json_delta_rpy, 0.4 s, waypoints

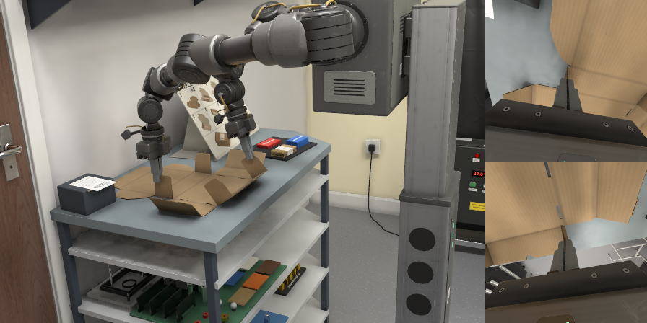R 446 -124 83, -28 0 -96, -2 -100 0, 2. L 645 95 63, -2 1 -100, -2 -100 -1, 2. Base. Camera -297 1376 628, 43 -84 -32, -90 -44 -5

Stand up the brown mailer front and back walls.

{"right": {"position": {"x": 33.5, "y": -0.2, "z": -15.0}, "rotation": {"roll": 0.6, "pitch": 7.5, "yaw": -0.3}, "grip": 0.00}, "left": {"position": {"x": -0.8, "y": 0.2, "z": -1.3}, "rotation": {"roll": -0.4, "pitch": 0.6, "yaw": -0.1}, "grip": 0.00}}
